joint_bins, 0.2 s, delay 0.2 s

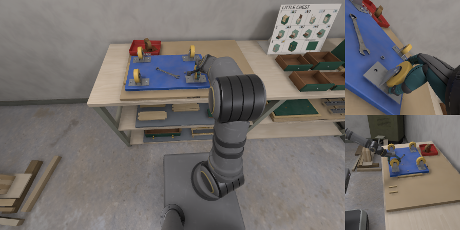R joints -21 17 -27 105 31 9 -28, 594 -18 108, 23 -6 -97, 97 -3 24, 65, tips 14 1 104, 17 79 105, 4 78 106. Torso joints 414. Base. Camera 9 155 592, 54 -3 -84, -5 -100 0

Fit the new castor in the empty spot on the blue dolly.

130 128 130 128 129 127 127 158 128 128 128 128 128 128 128 128 128 128 128 128 128
